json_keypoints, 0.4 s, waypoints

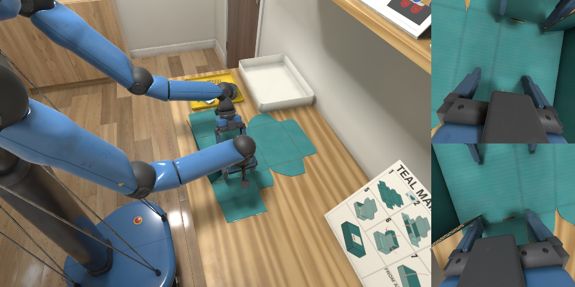R 561 -77 32, 7 27 -96, 100 0 7, 94. L 587 64 20, 1 -50 -86, -100 -1 0, 94. Base. Camera 323 -628 867, 18 64 -75, 96 -28 -2
{"right": {"points": [552.7, -110.1, 146.9, 504.1, -77.3, 27.7, 617.8, -77.5, 35.7]}, "left": {"points": [586.3, 124.4, 123.7, 530.3, 63.3, 20.0, 644.1, 65.0, 20.0]}, "base": [0.0, 0.0, 0.000]}

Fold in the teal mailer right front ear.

{"right": {"points": [530.6, -74.0, 143.9, 481.8, -38.6, 25.6, 595.6, -39.9, 33.2]}, "left": {"points": [585.9, 123.4, 110.9, 529.3, 63.4, 6.7, 643.3, 64.1, 6.8]}, "base": [0.1, 0.0, 0.000]}
